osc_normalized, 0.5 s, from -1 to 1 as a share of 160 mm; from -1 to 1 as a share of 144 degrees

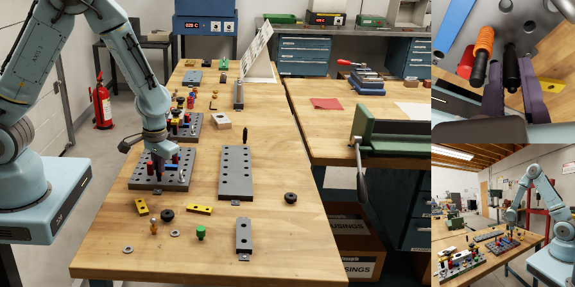R 414 107 56, 0 0 -100, 77 -64 0, 15. Base. Camera 617 -812 600, -4 89 -45, 100 5 2

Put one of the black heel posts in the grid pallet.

[0.000, 0.000, -0.077, 0.000, 0.000, 0.000, 0.71, 0.000, 0.000, 0.000]
